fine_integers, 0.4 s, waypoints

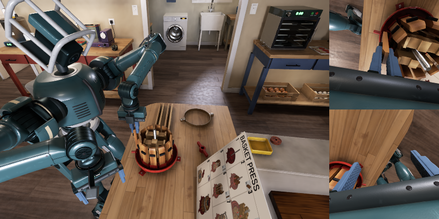R 385 -272 1003, 1 1 -100, -57 -82 -1, 106. L 325 11 974, 0 0 -100, 96 27 0, 11. Base. Camera 665 -440 1504, -31 73 -61, 93 38 -2
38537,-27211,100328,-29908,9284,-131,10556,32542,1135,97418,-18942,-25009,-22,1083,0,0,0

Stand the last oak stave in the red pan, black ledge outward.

38494,-27203,100330,-29901,9284,-132,10556,33250,914,97148,-18990,-25035,-41,0,-18,-2,0
